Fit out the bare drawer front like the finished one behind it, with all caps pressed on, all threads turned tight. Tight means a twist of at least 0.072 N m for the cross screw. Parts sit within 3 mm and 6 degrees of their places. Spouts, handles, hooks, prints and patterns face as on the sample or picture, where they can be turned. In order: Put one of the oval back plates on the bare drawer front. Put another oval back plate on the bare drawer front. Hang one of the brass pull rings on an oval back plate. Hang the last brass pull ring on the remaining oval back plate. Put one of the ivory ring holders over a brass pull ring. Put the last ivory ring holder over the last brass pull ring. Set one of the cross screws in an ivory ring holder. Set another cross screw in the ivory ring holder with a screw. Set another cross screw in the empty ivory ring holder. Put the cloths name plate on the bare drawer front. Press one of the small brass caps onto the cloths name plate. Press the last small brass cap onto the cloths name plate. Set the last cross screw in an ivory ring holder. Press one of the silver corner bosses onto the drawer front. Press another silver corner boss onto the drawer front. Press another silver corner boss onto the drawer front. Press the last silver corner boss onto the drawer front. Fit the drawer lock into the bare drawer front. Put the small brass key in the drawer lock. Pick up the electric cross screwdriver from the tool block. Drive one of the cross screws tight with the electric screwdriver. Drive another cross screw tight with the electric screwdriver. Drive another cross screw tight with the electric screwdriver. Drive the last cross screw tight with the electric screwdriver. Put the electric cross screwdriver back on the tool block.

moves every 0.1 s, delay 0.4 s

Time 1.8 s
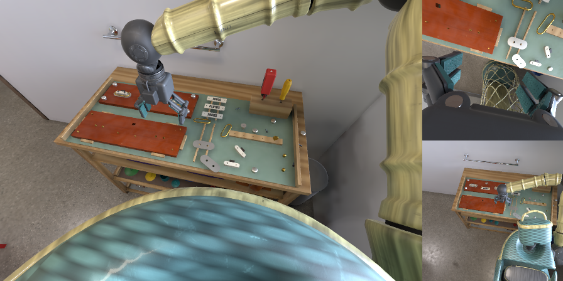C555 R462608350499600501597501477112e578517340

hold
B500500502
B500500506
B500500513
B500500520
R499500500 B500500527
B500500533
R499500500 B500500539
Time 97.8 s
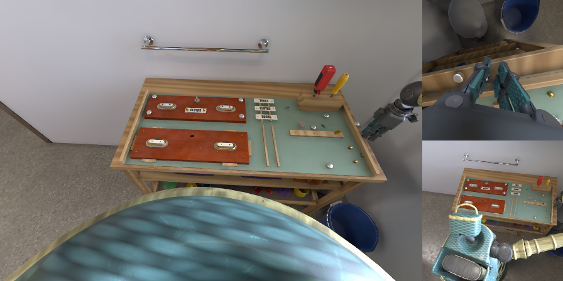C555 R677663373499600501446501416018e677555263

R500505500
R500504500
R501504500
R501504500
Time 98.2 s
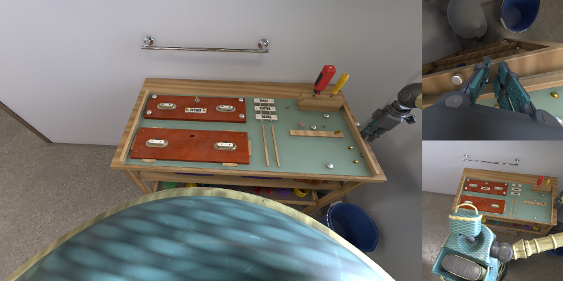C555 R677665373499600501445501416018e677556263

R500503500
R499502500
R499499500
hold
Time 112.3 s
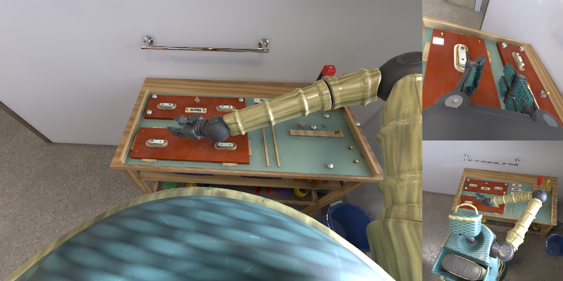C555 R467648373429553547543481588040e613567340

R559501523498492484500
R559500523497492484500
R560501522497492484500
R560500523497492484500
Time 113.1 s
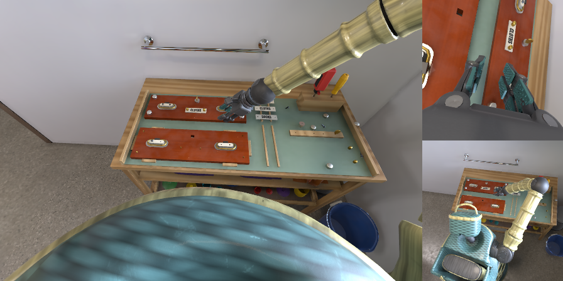C555 R518649392452582531512471595040e603508327

R560501522496490486500
R560501523495490486500
R560501522495490486500
R559501522494490486500
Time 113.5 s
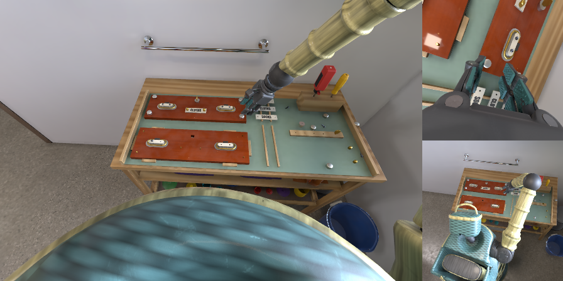C555 R544649401467592521493476597040e589498326

R558502521494490486500e483517515
R554504520494491487500e486520515
R547507518495492489500e493523515
R533516513496494492500e497525515
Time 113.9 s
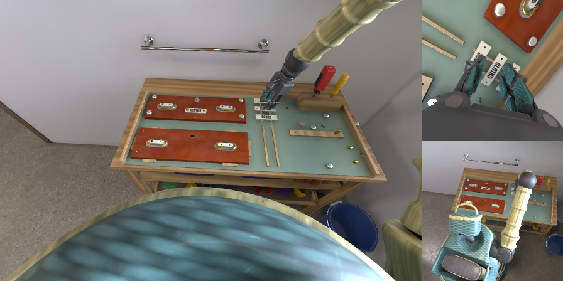C555 R570649410483598511475485596040e581499328

R519524507498496495500e498524514
R508523502e498519511
R503516500
R500509499
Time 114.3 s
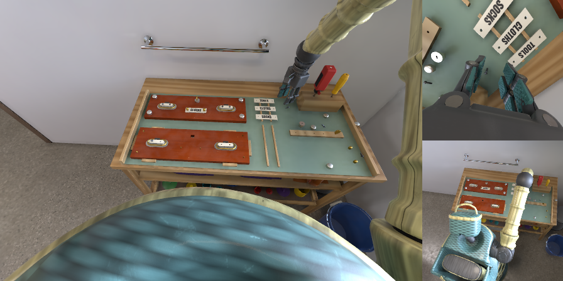C555 R592651419498600501462498592040e578506334

R500505500
hold
hold
hold
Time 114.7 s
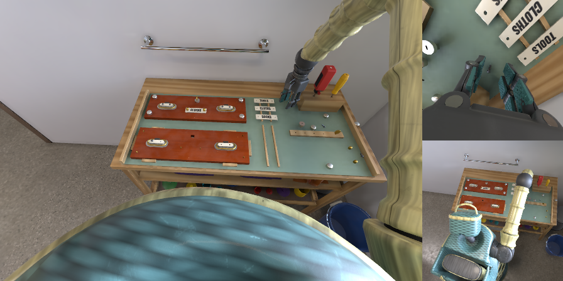C555 R595659420501600500460500592040e578515339

hold
hold
R499500500
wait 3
R501501499499501500478
R502502498499503500500
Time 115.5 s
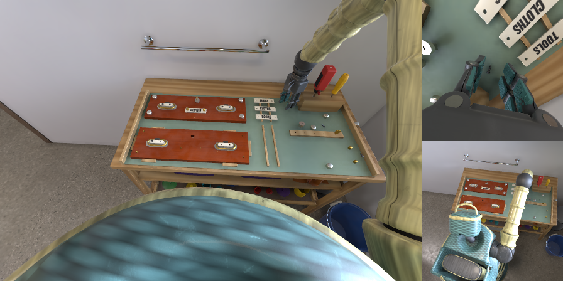C555 R595660420501600500460500592040e578515339

R502503498500504500500
R501505498
R500506499500501500500
R500506500
R500505500
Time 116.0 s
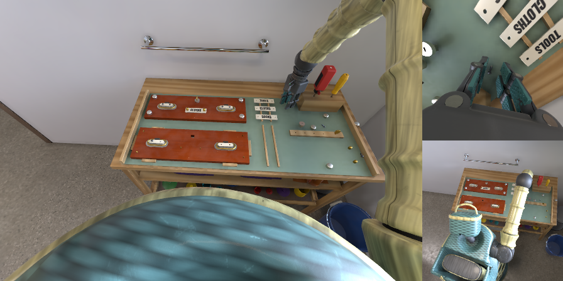C555 R595661419501600499462501593019e578516339

R500505500
R500504500
R500504500
R500504500
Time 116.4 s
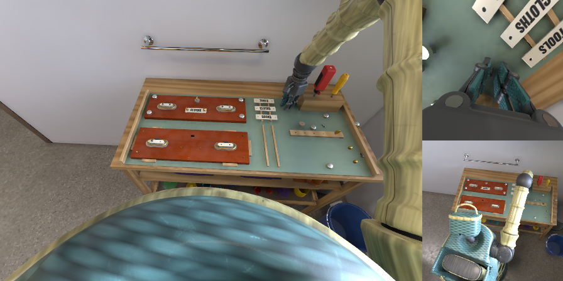C555 R596664419501600499464501593018e578518340

R499504500
R499503500
R500500500
hold
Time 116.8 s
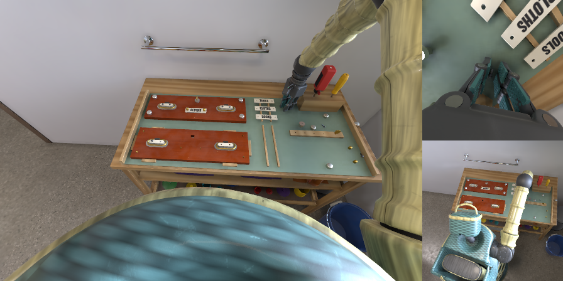C555 R596666419501600499464501593018e578519341

hold
hold
hold
hold
R499500499500500500482
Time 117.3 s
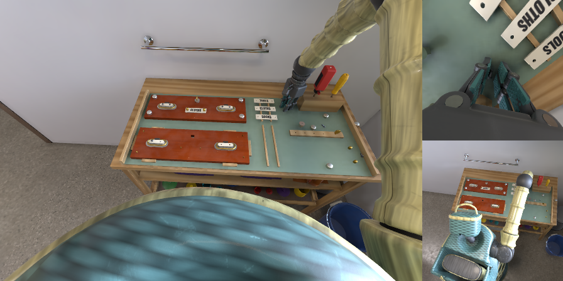C555 R596666419501600499464501593018e578520341

hold
hold
hold
hold
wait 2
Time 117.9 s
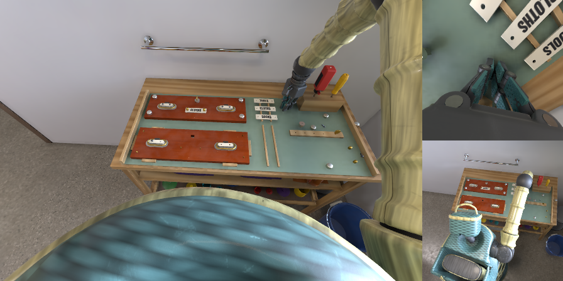C555 R596666419501600500464501593008e578520341

hold
R500493500
R499486500
R496481500
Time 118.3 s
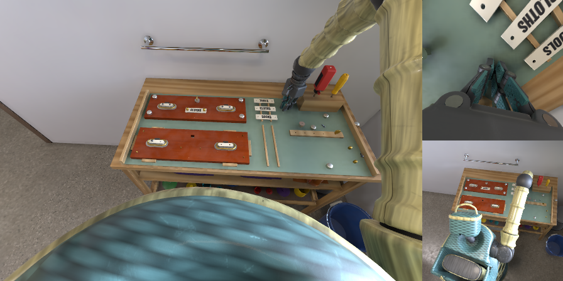C555 R596666419501600499464501593008e578520341

R493483500
R489494501
R487505501
R491510501
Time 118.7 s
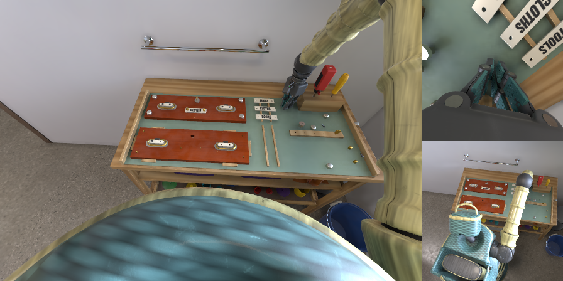C555 R595663419501600500464501593008e578518340

R497510500
R500507499
R500504499
R500501500
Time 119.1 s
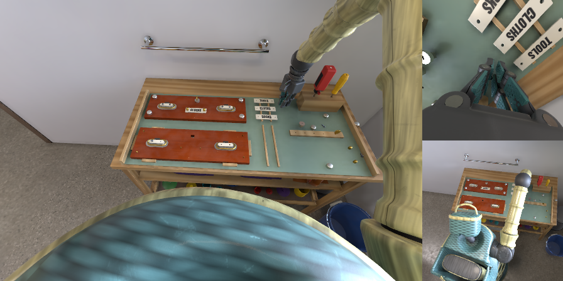C555 R591661419501600499464501593008e575515339

hold
hold
hold
R500501500
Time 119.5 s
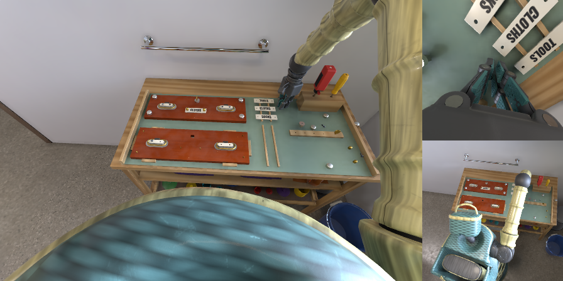C555 R590664419501600499464501593008e575517340

R500503500
R500505500
R500505500
R499504500
R499504500
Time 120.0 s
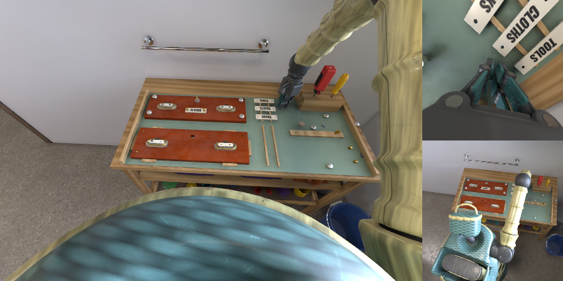C555 R591664419501600499464501593008e575518341

R500503499
R500500500
hold
hold
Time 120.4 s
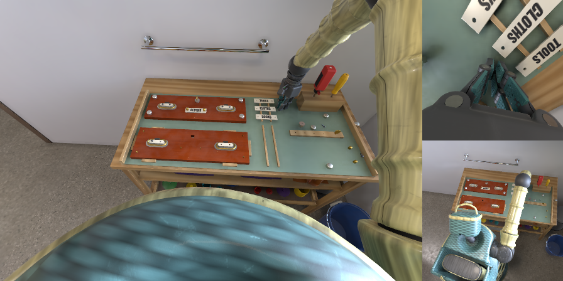C555 R591666419501600499464501593008e576519341

hold
hold
hold
hold
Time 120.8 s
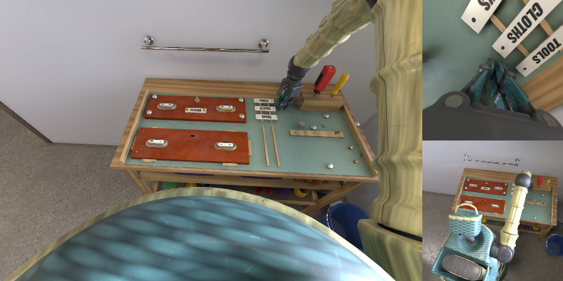C555 R591666419501600499464501593008e576519341

hold
R500500499500500500511
hold
hold
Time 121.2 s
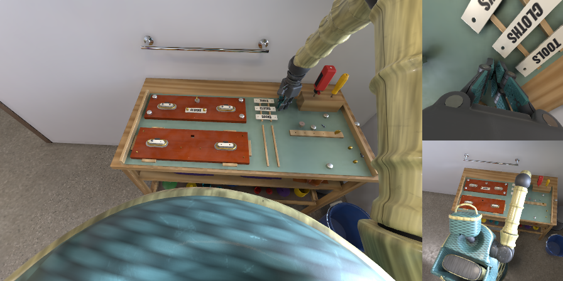C555 R591666419501600499464501593008e576519341

hold
hold
hold
R500492500
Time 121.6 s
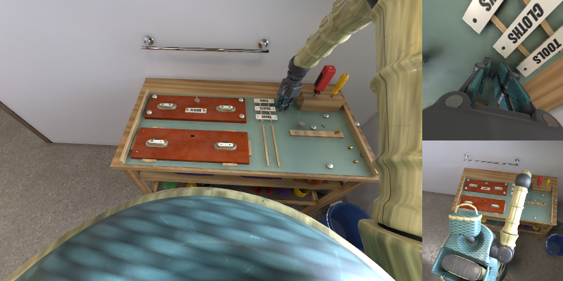C555 R591666419501600500464501593019e576519341

R500482500
R499467501
R499455500
R500450500500504500500
R501453500500508500521e489472486
R502464501499515500500e485480490
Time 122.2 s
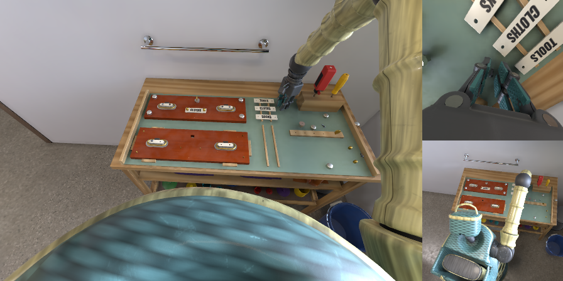C555 R591663419501600500464501593019e576516340

R502476502499522500500
R502489502500530500500
R503496502501535500500
R504499501500537500500
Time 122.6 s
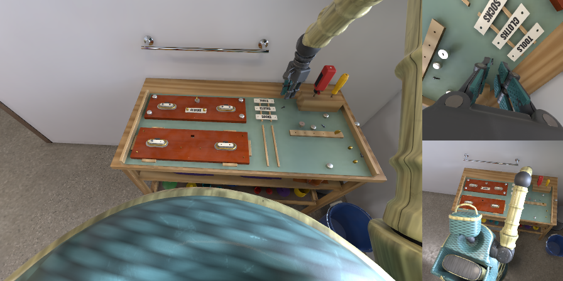C555 R591643419501600500469500595022e573504334

R504499501500538500500e477505505
R504500502501538500500
R503500502500538500500
R503500501500537500500
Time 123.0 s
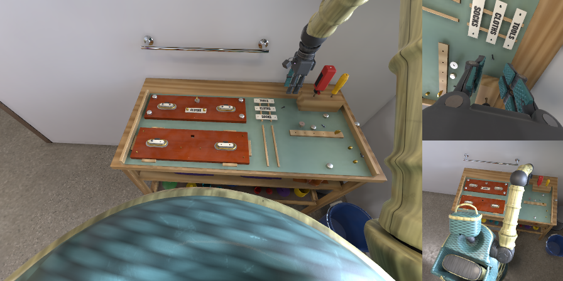C555 R592636420501600500512500599040e566501333

R504500501500537499500
R504500501500538500500e491505503
R504499501500538500500e496504502
R504500501500538500500e500502501
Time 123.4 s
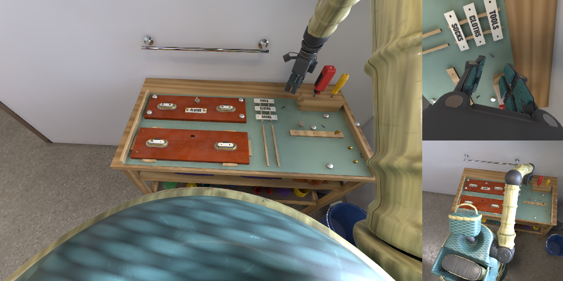C555 R594636421500600500564500577040e558503335

R504500502500537500500e498504502
R504500502501537500500e500502501
R503500501500538500500e504501500
R504499501500538500500e502501501
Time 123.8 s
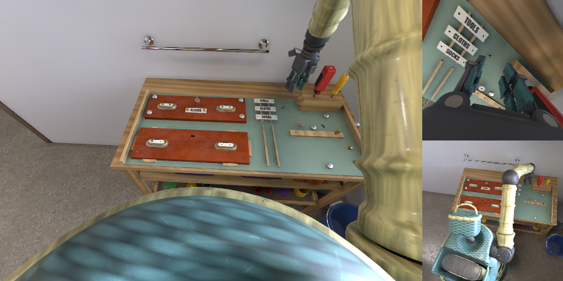C555 R596636421500600499596500530040e553506336

R504500502500538500500e501502501
R503500502500538500500e499503502
R503501501500537500500e500503502
R503505501500533500500e502505503
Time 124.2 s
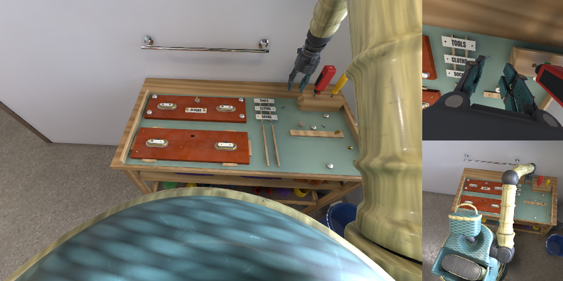C555 R597636422499600500596500473040e554506337

R504513500500529500500
R503525500500522500500
R500535501500514500500
R500539500500507500500
